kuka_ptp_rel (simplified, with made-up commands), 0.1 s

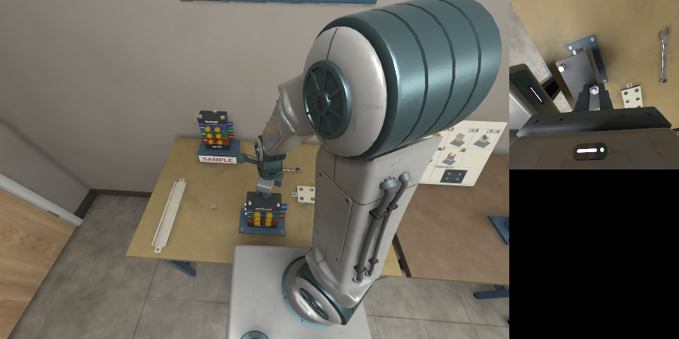R joints -44 10 -22 141 9 30 120, 339 123 215, -1 1 -100, 96 -27 -1, 16. Torso joints 606. Base. Camera -3 153 808, 59 2 -80, 3 -100 0

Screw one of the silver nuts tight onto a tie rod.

PTP_REL {A1 -1.34, A2 0.35, A3 -1.76, A4 -0.25, A5 1.35, A6 0.48, A7 9.67}
GRIP(0.0)
